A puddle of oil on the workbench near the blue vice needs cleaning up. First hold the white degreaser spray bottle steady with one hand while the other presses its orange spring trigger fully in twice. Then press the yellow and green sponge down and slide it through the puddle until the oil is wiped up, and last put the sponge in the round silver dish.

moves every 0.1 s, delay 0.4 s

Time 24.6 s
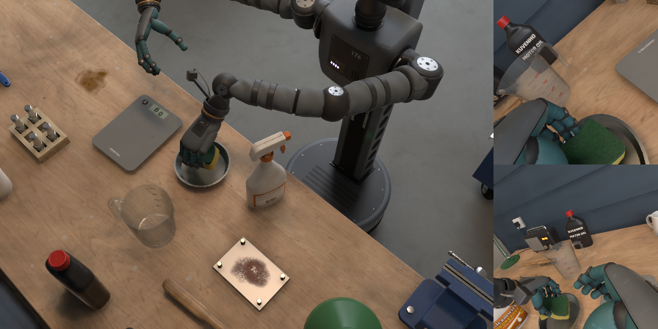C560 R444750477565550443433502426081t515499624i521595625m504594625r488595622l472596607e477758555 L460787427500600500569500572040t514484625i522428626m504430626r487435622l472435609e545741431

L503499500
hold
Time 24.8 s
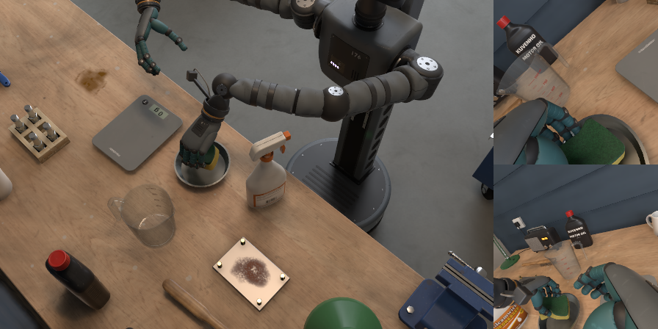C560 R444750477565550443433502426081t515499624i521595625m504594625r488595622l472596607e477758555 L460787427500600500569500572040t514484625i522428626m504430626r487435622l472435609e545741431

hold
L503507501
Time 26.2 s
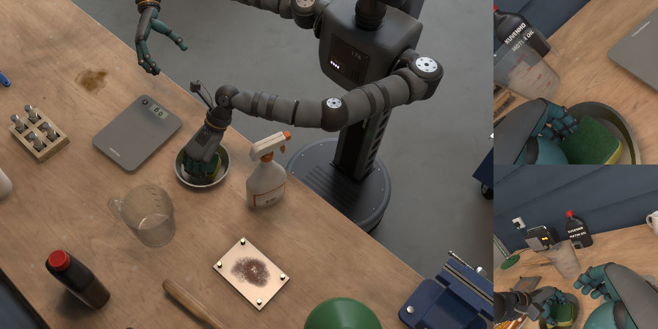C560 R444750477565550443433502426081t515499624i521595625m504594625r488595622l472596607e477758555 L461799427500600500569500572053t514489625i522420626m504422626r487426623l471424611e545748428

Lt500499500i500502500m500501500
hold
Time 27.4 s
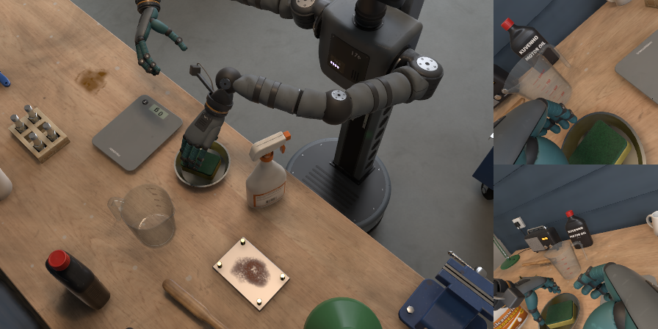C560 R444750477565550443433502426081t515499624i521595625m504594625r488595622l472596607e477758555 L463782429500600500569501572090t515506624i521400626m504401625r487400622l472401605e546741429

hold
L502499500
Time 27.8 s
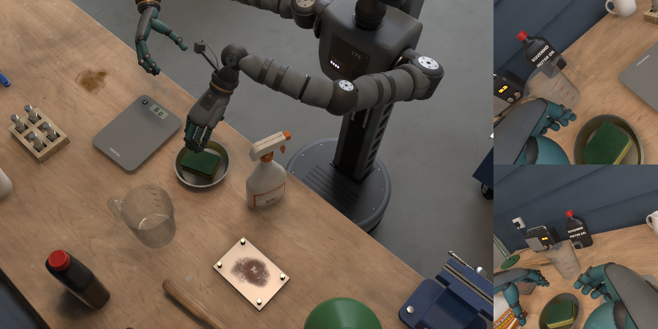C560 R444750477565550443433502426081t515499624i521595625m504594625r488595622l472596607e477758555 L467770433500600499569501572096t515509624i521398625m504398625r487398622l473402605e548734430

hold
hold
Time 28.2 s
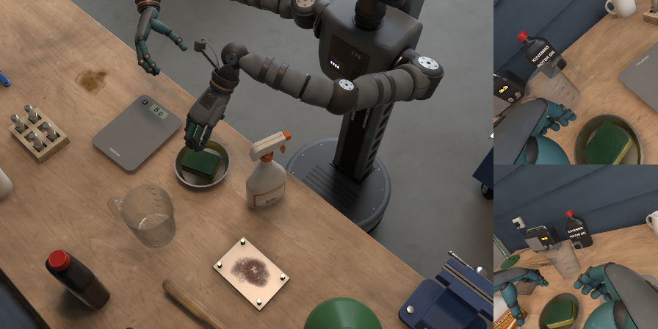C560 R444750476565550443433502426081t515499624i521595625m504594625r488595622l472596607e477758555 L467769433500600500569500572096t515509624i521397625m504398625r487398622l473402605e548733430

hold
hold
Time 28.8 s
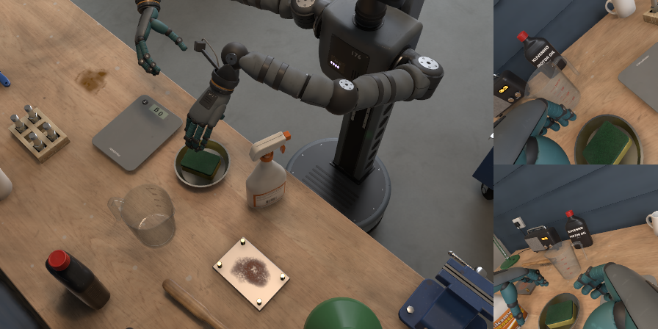C560 R444750477565550443433502426081t515499624i521595625m504594625r488595622l472596607e477758555 L467769433500600500569500572096t515509624i521397625m504398625r487398622l473402605e548733430

hold
hold
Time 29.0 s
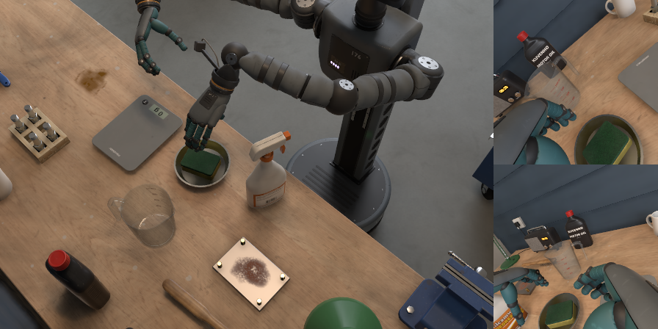C560 R444750477565550443433502426081t515499624i521595625m504594625r488595622l472596607e477758555 L467769433500600500569500572096t515509624i521397625m504398625r487398622l473402605e548733430

hold
hold
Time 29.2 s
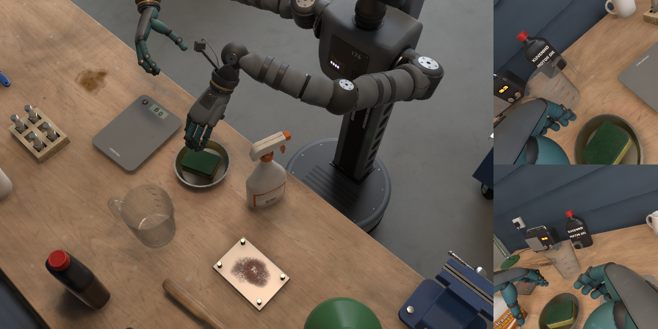C560 R444750477565550443433502426081t515499624i521595625m504594625r488595622l472596607e477758555 L467769433500600500569500572096t515509624i521397625m504398625r487398622l473402605e548733430

done
